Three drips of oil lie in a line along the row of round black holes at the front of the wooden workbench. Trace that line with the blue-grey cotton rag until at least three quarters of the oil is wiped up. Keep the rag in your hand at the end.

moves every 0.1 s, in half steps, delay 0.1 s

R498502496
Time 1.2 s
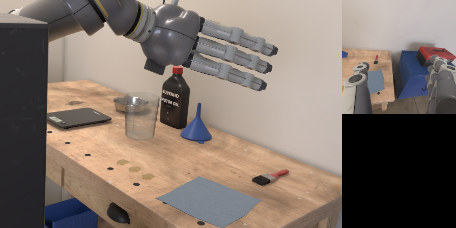C517 R527532451581534547554487417153t500408676i530590678m500590678r470590678e403542482

R500514506496496502500
R503538524490488508500
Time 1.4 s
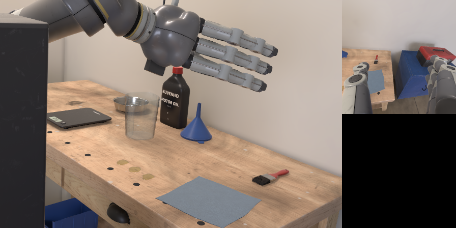C517 R527533451581535547554487417153t500408676i530590678m500590678r470590678e403542482

R504558542485482513500
R506570550479478515500e518510503
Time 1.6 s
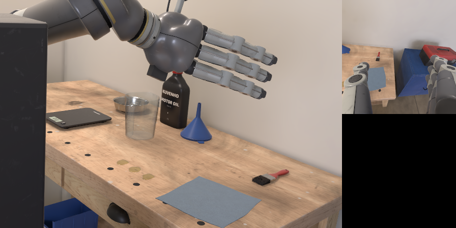C517 R528540457575542550561485422153t500408676i530590678m500590678r470590678e402541481

R508576554477476517500e524512505
R508578554479476517500e526512505
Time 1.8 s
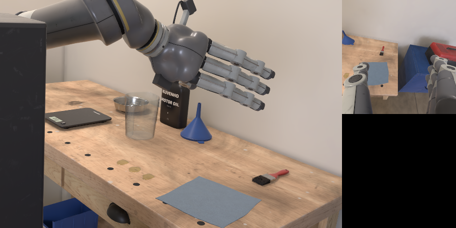C517 R528549463568551553568482429153t500408676i530590678m500590678r470590678e403541481

R508578552479476517500e530506503
R508576554479476517500e534506502
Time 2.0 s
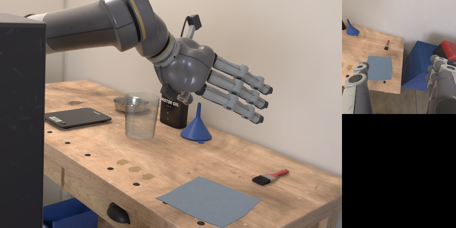C517 R529558470560559554576481437153t500408676i530590678m500590678r470590678e405541482

R508576554479476517500e536512504
R506576554479476517500e542516504
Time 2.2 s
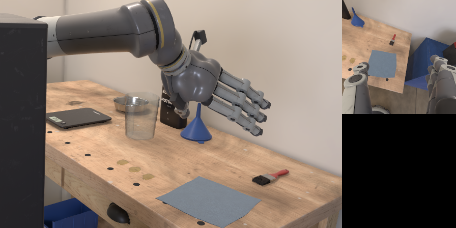C517 R530564475553565554581481444153t500408676i530590678m500590678r470590678e406540482

R504576554479476515500e546522504
R505576556479476515500e550524504
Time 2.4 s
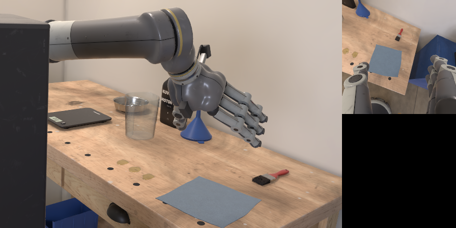C517 R531573481543573553587482453153t500408676i530590678m500590678r470590678e408541482

R507580558479476517500e554528504
R509584556479476515500e556536503
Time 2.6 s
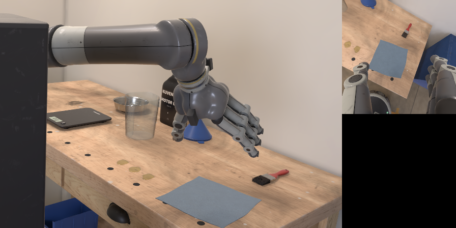C517 R531582488534580550592484463153t500408676i530590678m500590678r470590678e412542482

R508586554479478515500e560540501
R508588554481480513500e560548501
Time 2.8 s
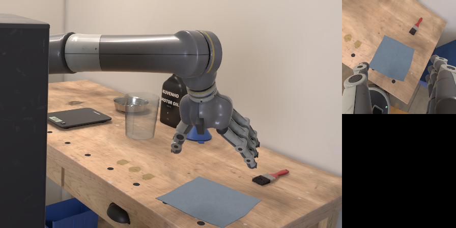C517 R532594496522587544596488475153t500408676i530590678m500590678r470590678e418545483

R508582546484482511500e558552497
R508572536490486508500e552548498
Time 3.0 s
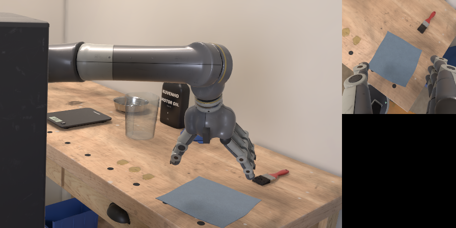C517 R533601500516590541598491481153t500408676i530590678m500590678r470590678e420548483

R505546520494492504500
R502514506
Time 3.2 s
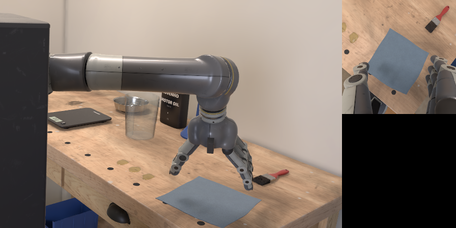C517 R534609504511592538599494487153t500408676i530590678m500590678r470590678e425552483

R498504498
hold
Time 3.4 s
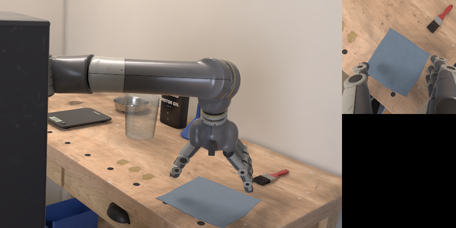C517 R534610504511592537599494487153t500408676i530590678m500590678r470590678e425553483

hold
hold
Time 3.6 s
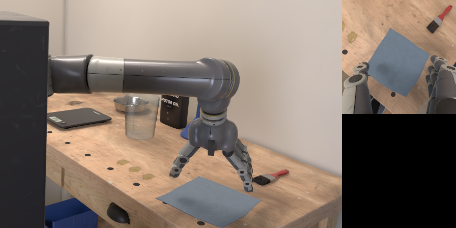C517 R534610504511592538599493487153t500408676i530590678m500590678r470590678e425553483

hold
R498498496
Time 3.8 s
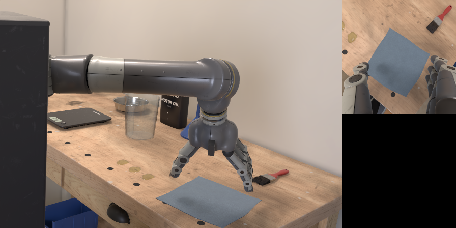C517 R534610504511592538599493487153t500408676i530590678m500590678r470590678e425553483

hold
hold
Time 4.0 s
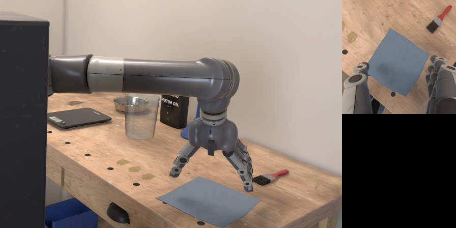C517 R534609504511592538599493487153t500408676i530590678m500590678r470590678e424553483

R498504498
R502522510
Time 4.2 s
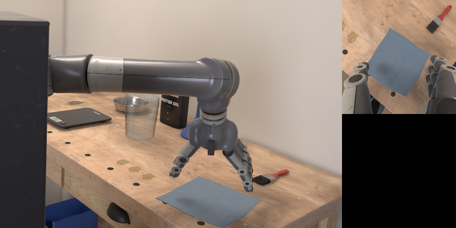C517 R534610504511592538599493487153t500408676i530590678m500590678r470590678e424553483

R507542522
R507554524
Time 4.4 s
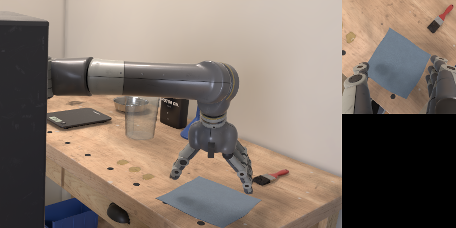C517 R535614507511592538599493487153t500408676i530590678m500590678r470590678e425556482

R505554518e528556493
R500544508
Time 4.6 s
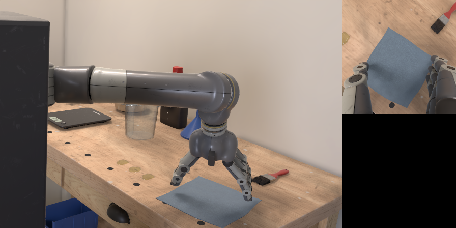C517 R535620509511592537599494487153t500408676i530590678m500590678r470590678e426560482

R498534500
R498518498
